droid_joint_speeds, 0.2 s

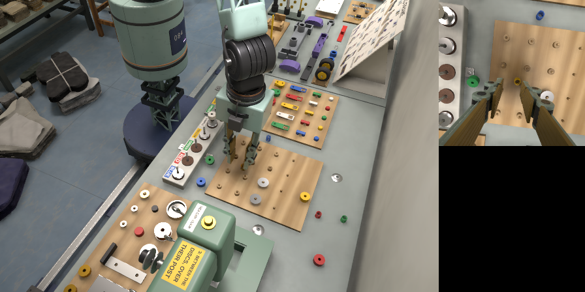R joints 40 48 103 -2 29 -128, 619 -504 846, -1 -1 -100, 100 -1 -1, 37. Torso joints 149. Base. Camera 817 -1062 1590, -27 59 -76, 91 42 0

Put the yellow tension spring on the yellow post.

[-0.07, 0.06, -0.04, 0.00, -0.02, 0.07, 0.79, 0.000, 0.000, 0.000, 0.00]
